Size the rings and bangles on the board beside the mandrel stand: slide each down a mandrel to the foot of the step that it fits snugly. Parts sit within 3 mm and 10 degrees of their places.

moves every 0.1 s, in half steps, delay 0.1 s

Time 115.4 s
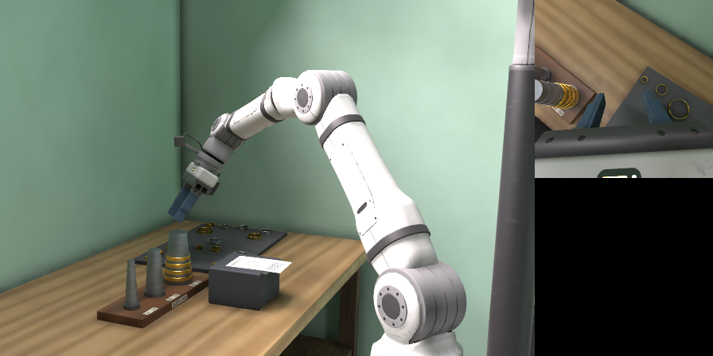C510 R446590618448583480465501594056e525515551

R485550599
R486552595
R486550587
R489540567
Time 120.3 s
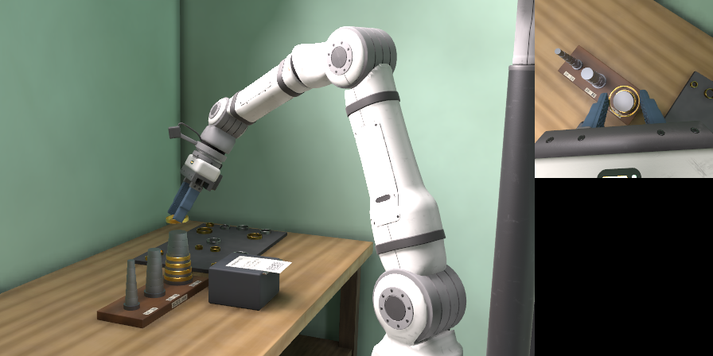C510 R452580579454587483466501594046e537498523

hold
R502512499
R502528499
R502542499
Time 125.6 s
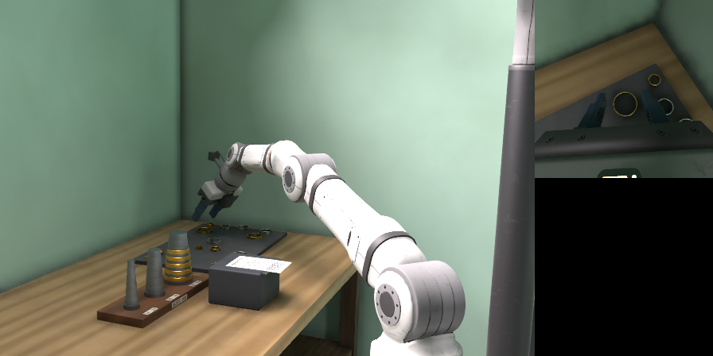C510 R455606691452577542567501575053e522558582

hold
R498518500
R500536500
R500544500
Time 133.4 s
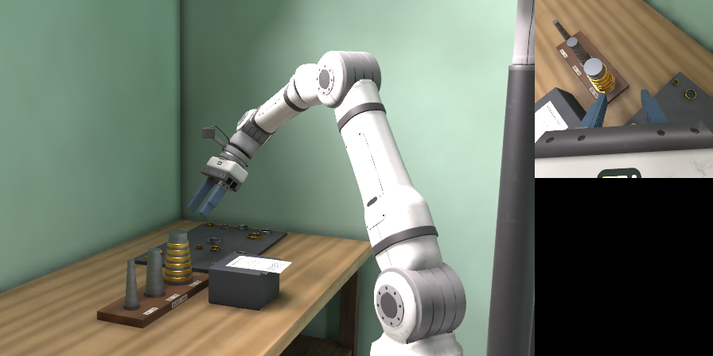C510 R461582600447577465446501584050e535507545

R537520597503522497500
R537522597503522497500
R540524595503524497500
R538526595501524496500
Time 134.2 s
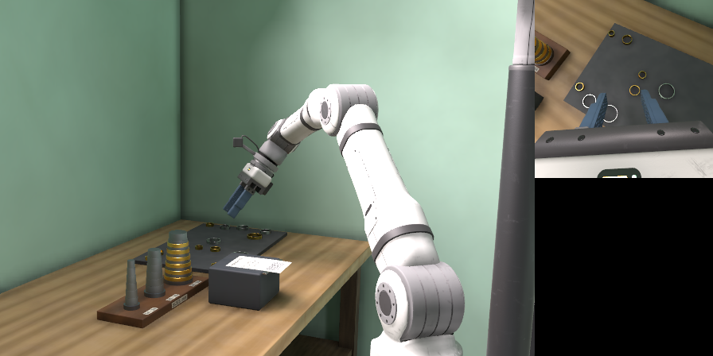C510 R477592643443581485477502597050e538523566

R536532594501522496500
R536536592501520496500
R535536588500518498500
R532534583502516499500
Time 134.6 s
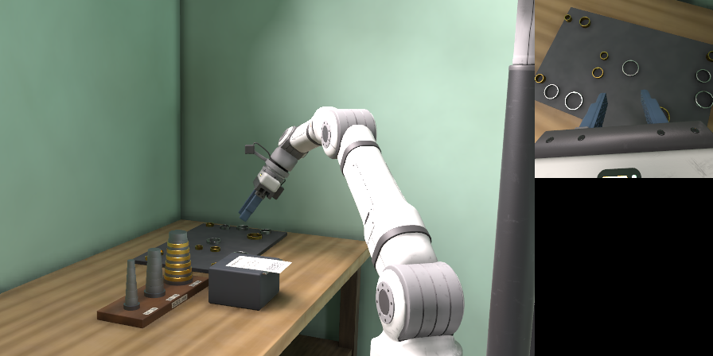C510 R484599663444582494492502600050e540536577

R526530566502512499500
R517520543500508498500
R508508520500504500500
hold
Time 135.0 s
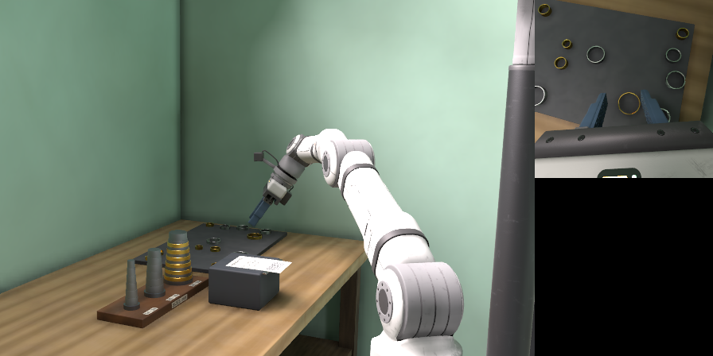C510 R489605677444583500501501600050e542552586

hold
hold
R500520500
R500538500
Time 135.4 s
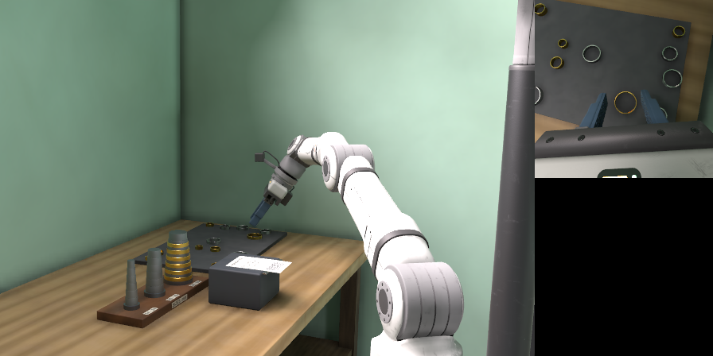C510 R490605678444583500502501600050e542553587

R500544500
R502536500
R502520500
hold
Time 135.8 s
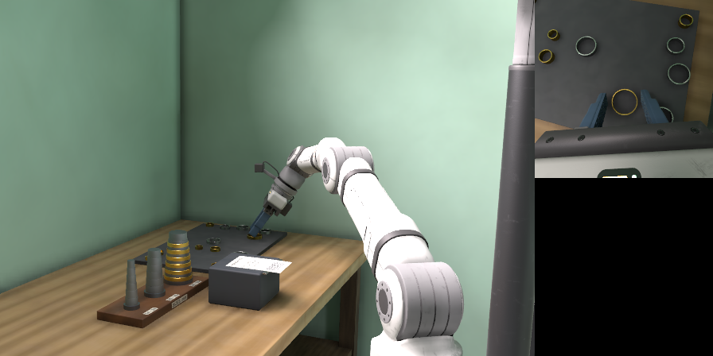C510 R490613678444583500502501600050e542554587

hold
R500500498500500500492
hold
hold
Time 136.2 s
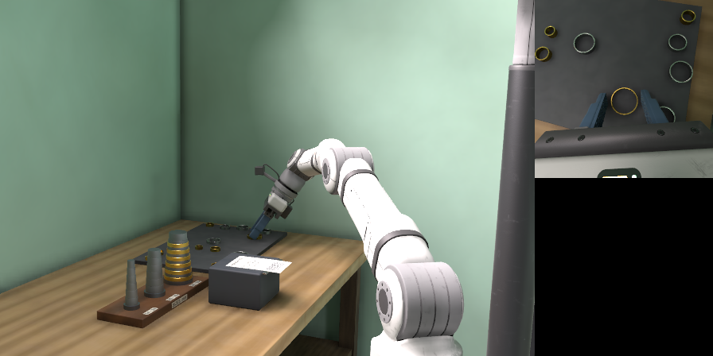C510 R490614678444583500502501600050e542555587

hold
R500498500500500500492
hold
R500500500
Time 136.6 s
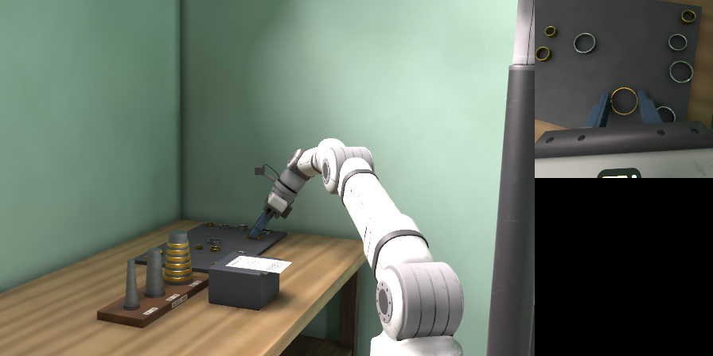C510 R490614678444583500502501600041e542554587

hold
R500500500500500500492
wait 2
R499482496
R495462487
R487442466
R479436448500498498500
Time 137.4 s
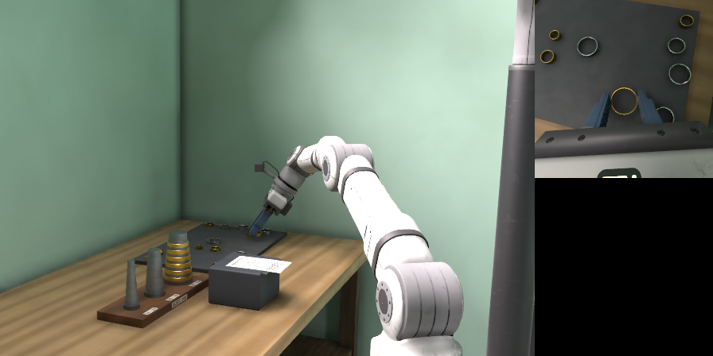C510 R489611677444583500502501600040e542552586

R471436430500494498500
R467442421500492498500
R466450414499490498500
R465454412499490498500
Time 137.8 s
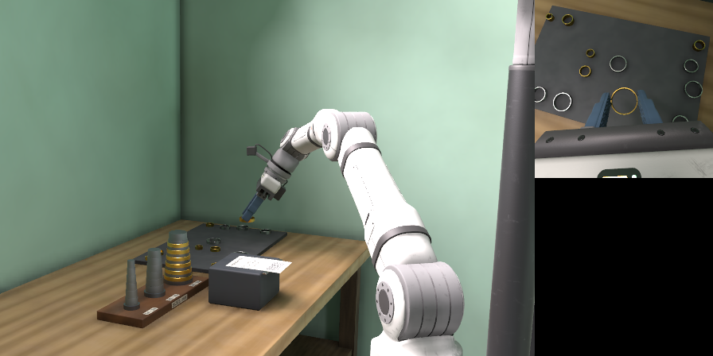C510 R484598663445583499499500600040e540533575

R463460411499490498500
R461462409499488498500
R464466408499488496500
R464470408501488496500
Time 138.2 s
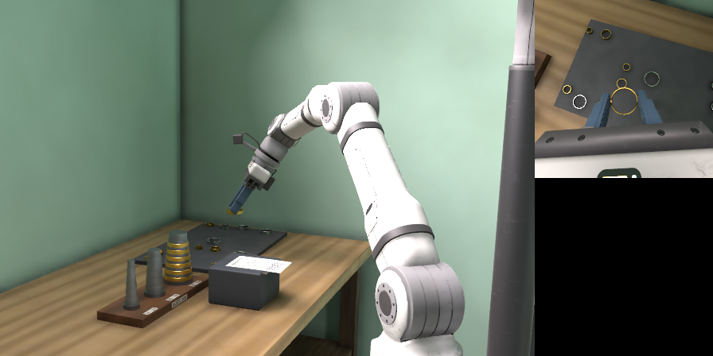C510 R477589645446584495492501600040e538519562

R462472407500486498500
R462474407499486498500
R462478405499488498500
R460482405500488498500
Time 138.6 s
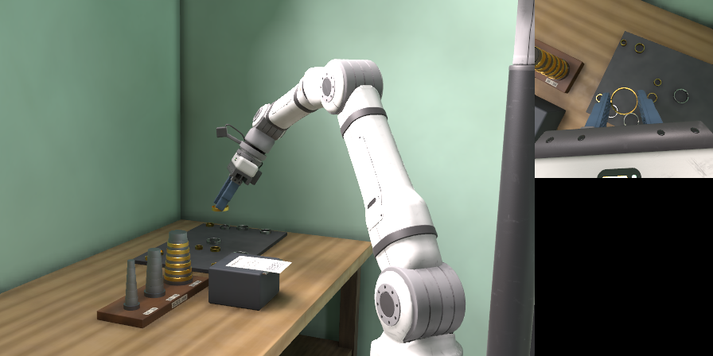C510 R470584628448585491483500599040e537509549

R460484405501488496500
R460486405499488496500
R461490403499488498500
R461492403500488498500
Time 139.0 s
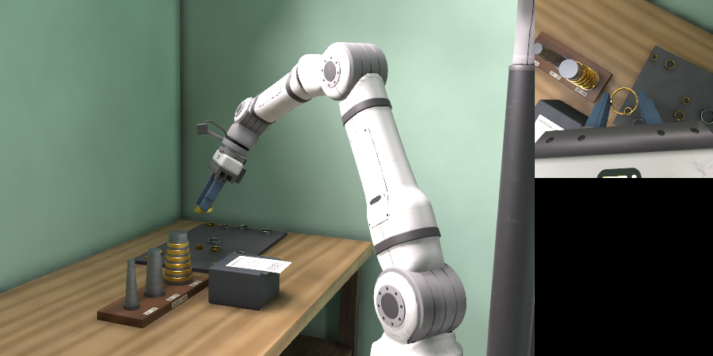C510 R462581607452587487475500597040e536503536

R462496407500490498500
R464500414500492498500
R474504434
R482502455498496500500
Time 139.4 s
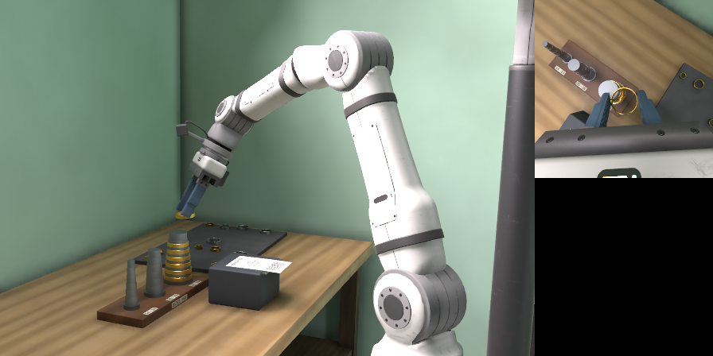C510 R454580585454588484467500595040e536499526

R491500477
hold
hold
R500500500
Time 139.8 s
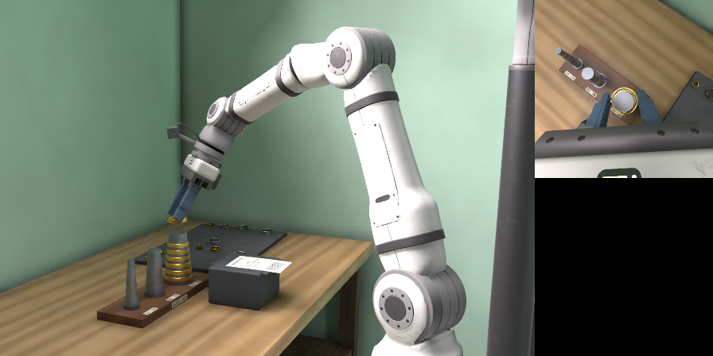C510 R452580579455588482466501594040e536498523

R500502500
R502510499
R502518499
R502522499
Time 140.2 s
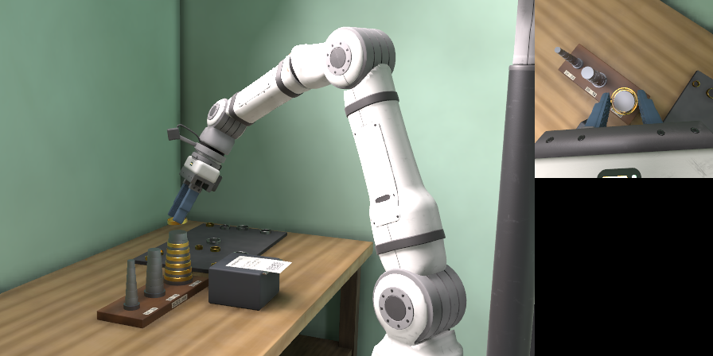C510 R452581579455588482466501594040e536498524

R500522498
R500518500
R500514500
R502510500499500504500
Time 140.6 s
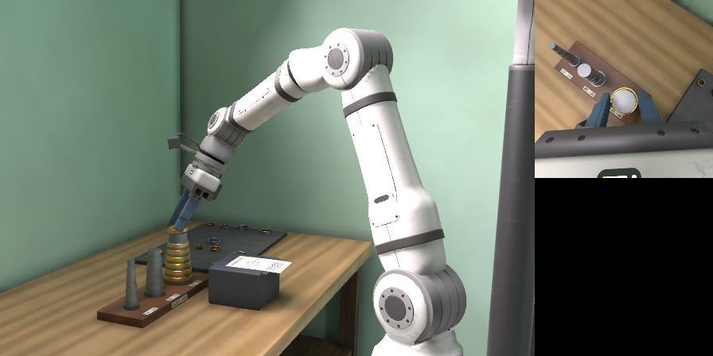C510 R452585579455587482466501594040e535498524

R504508501499500506500
R501508502498500508500
R502510500498502508500
R500512500498502508500
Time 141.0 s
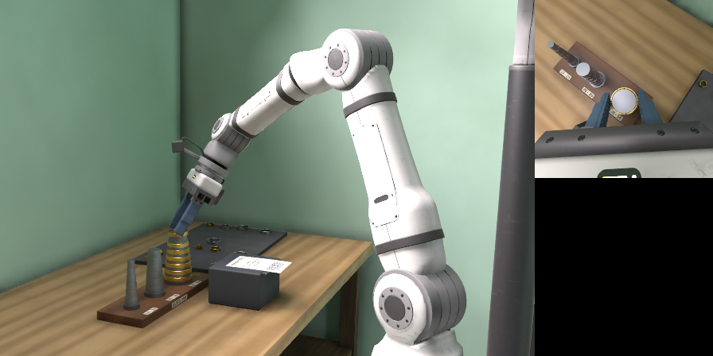C510 R452587579452586481466501594040e536498525

R500510500499500506500
R500506500499500504500
R500502500500500502500
hold
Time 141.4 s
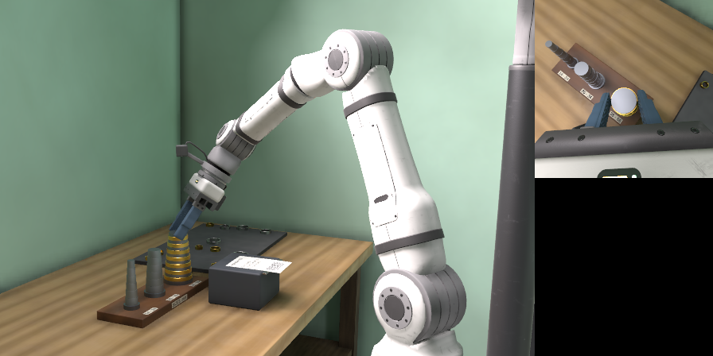C510 R452589579448583481466501594040e536499526

hold
R500500500500500500510
R500500500500500500507
hold
hold
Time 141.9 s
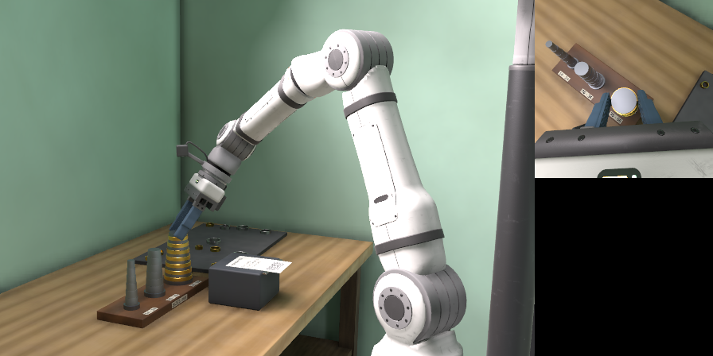C510 R452589579447583480466501594045e536499526

hold
hold
R500490500
R500472500
R510460517
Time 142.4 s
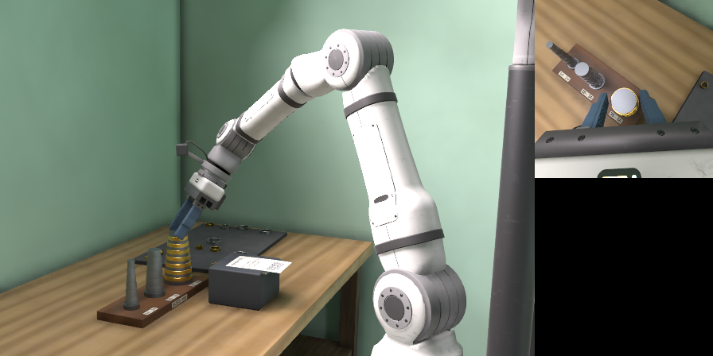C510 R452588579448583481466501594047e536499526

R527462545500502500500
R541478571500508502500
R549502583499516504500
R550520585499522504500
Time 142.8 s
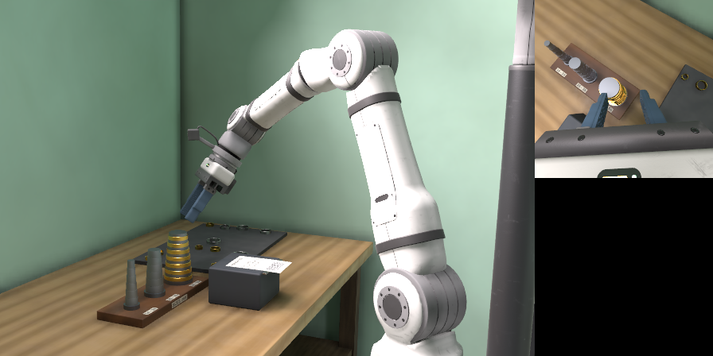C510 R458582589446582482470501595047e538499527

R550530587499524504500
R550536585499526506500
R549542583499528506500
R549546581501530506500
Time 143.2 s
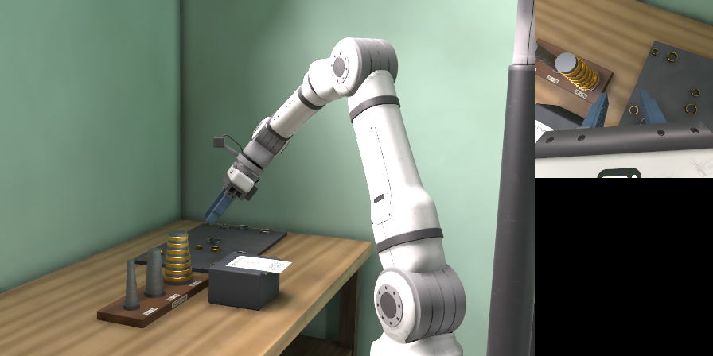C510 R468588608441580491487501599047e540501536

R547548581501528504500
R546550576501526504500
R543552573501524504500
R536546560501520504500
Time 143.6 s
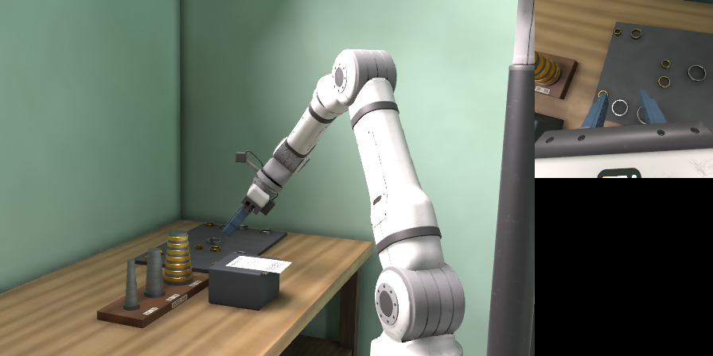C510 R476597622437578502504501600047e542506545

R527534543501512502500
R516520526502506500500
hold
hold
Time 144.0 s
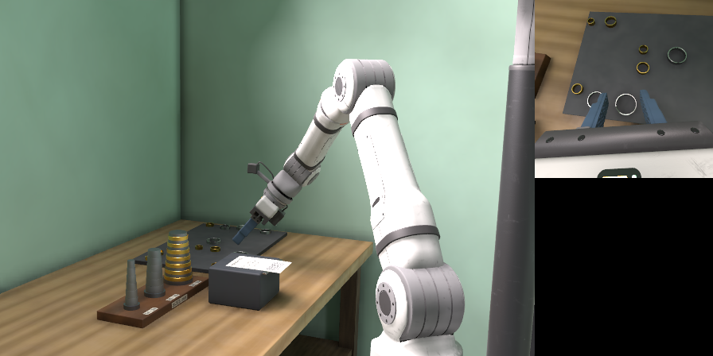C510 R482605633436577509514501599047e543510552

hold
hold
R500520500
R500538500
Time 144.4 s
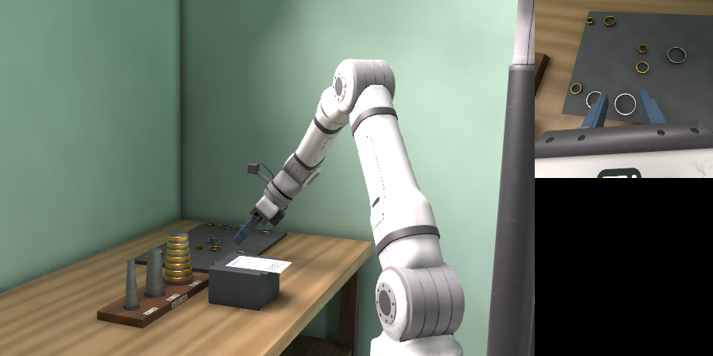C510 R482605632436577509514501599047e543510552

R500544500
R500534500
R500520500
hold
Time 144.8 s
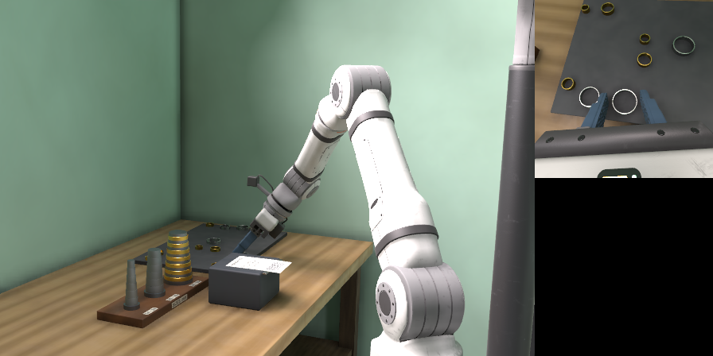C510 R482613632436577509514501599047e542513556

hold
R500498498500500500492
hold
R500500500
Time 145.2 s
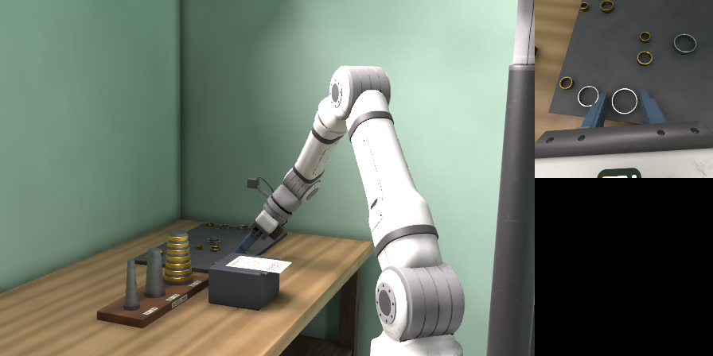C510 R482614632436577509514501599047e542513556

R500500500500500500492
hold
R500500500500500500492
R500500500500500500492
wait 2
R500482500
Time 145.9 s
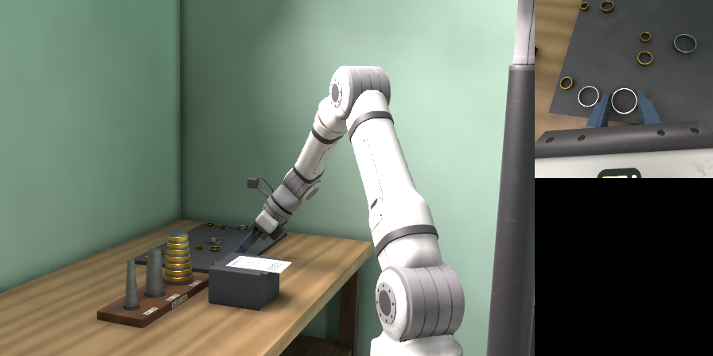C510 R482614632436577509514501599038e542513556

R499460498
R496432493
R491412486
R485404474
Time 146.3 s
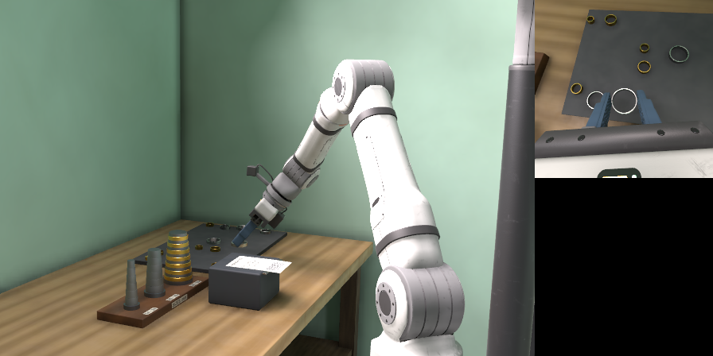C510 R481604631436577509515501599038e543510552

R480408461499500498500
R471418446
R466428435499500498500
R458442425500500498500
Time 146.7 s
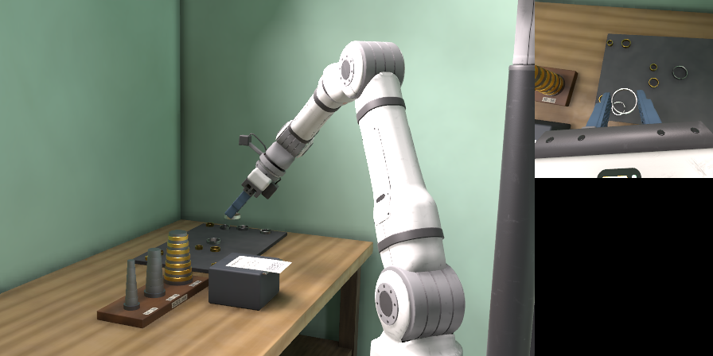C510 R477586622438578509515501599038e544502540

R455458418500498498500
R452472413499498496500
R451482411
R449490408499500498500
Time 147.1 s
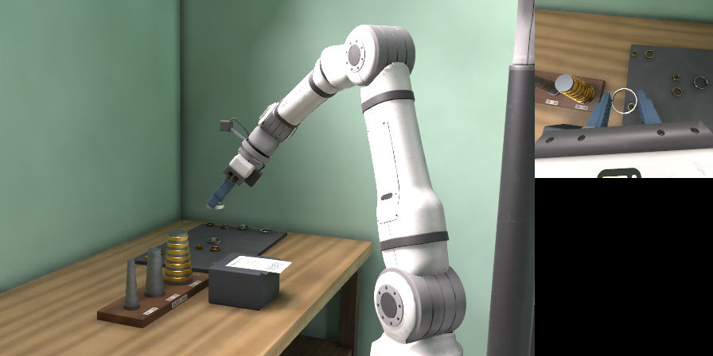C510 R468578605440579508514500599038e545497526

R452498407499500498500
R451504409499500496500
R451510409
R451514409499500498500
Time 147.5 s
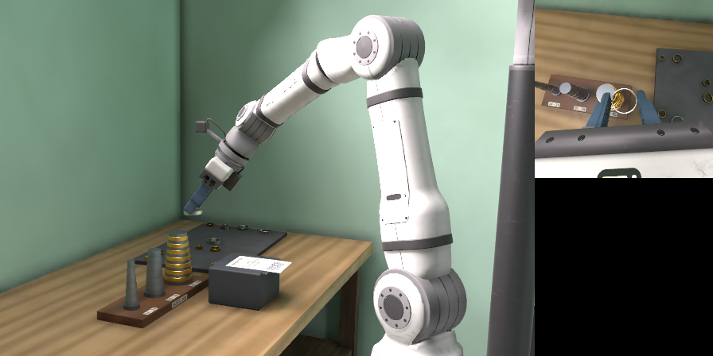C510 R457578585442581509515500599038e546494515

R451516409
R452518413499498498500
R455518420
R465516437
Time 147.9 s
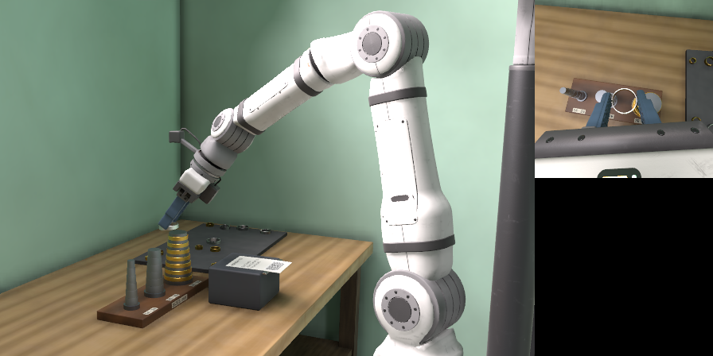C510 R448581566443582508514500599038e546493508

R477510456500500500500
R490504479
hold
R500500500
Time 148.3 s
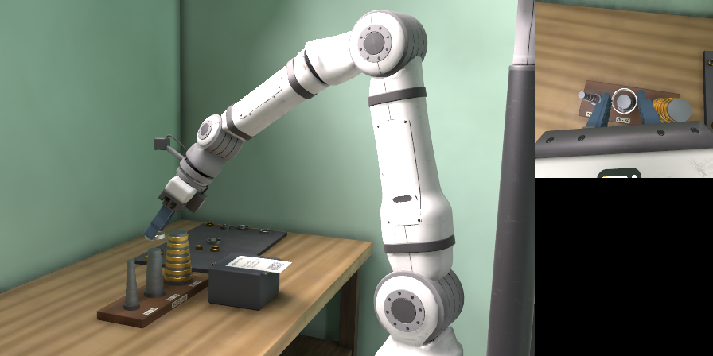C510 R444583558444582508514500599038e545493506

hold
R500502500
R498516500
R499534498
R499554498
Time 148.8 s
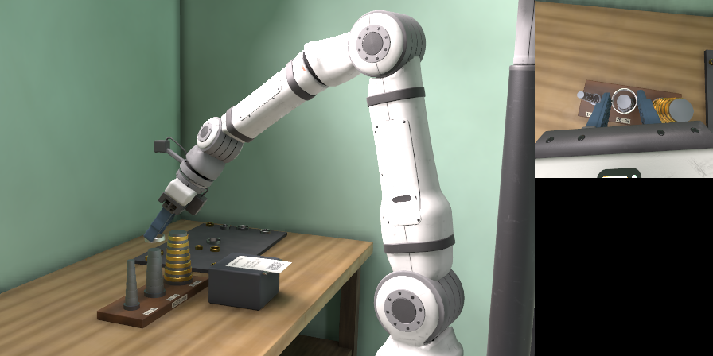C510 R444586558444582508514501599038e544493507

R500566500
R500572500
R500568500
R500552500
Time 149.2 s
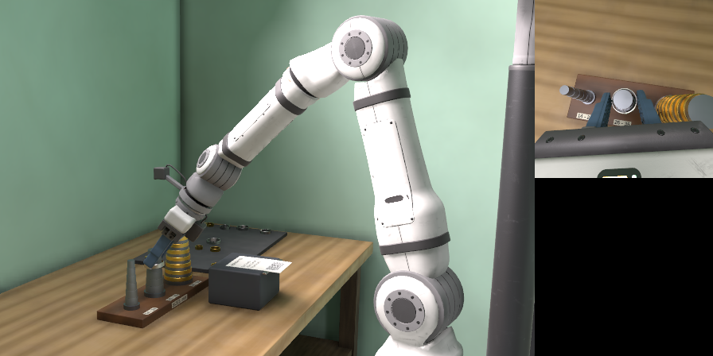C510 R443597558444582508514501599038e539494511

R500536500
R500522500
R500514500
R502510499500500502500
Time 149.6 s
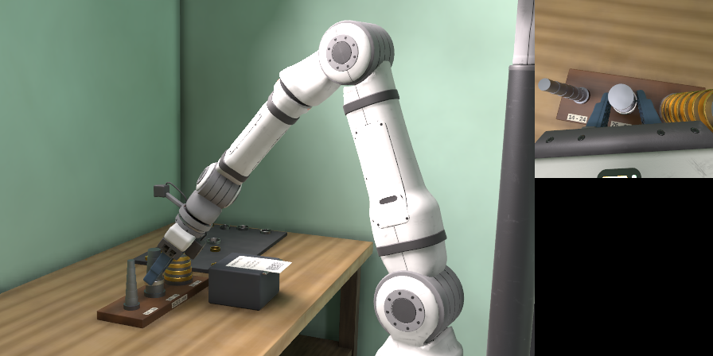C510 R443606558443582508514500599038e534496514

R502508499501500506500
R502508499502500509500
R500510500502500509500
R500512500500500508500
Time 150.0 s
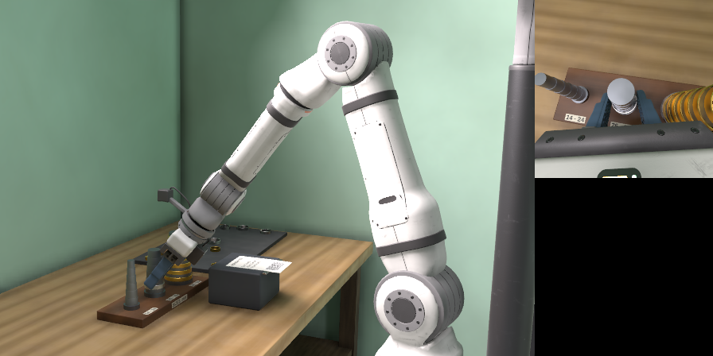C510 R443608558439579509514500599038e534496515

R500510500501500506500
R500506500501500504500
hold
hold
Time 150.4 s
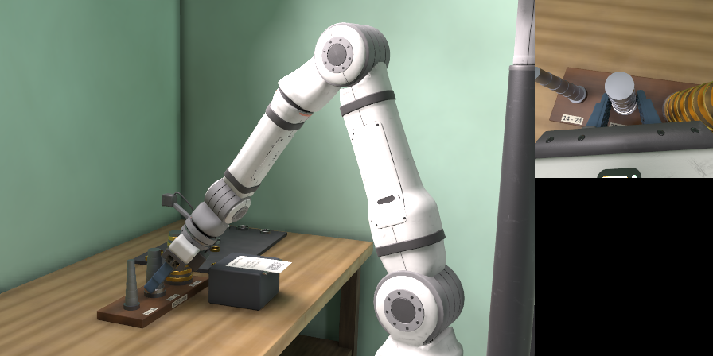C510 R443610558436576509514501599038e533497516

hold
R500500500500500500510
R500500500500500500508
hold
R500500500
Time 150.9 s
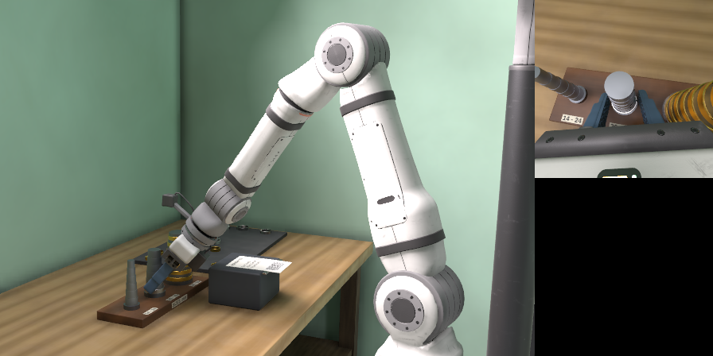C510 R443610558436576509514501599048e533497516

R500490500
R500470500
R500440500
R500412500
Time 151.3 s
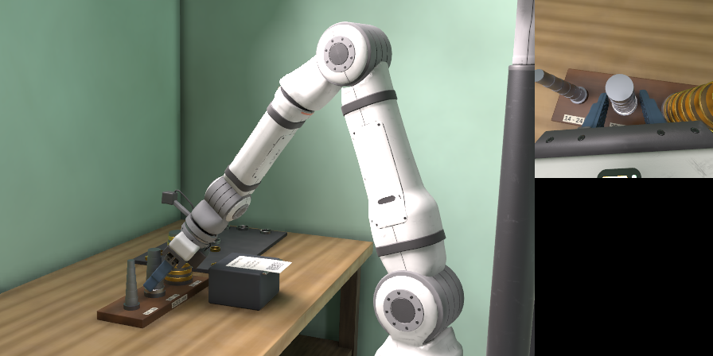C510 R443607558436576509514501599046e534496515

R502398511
R506400528
R512418554
R516442582
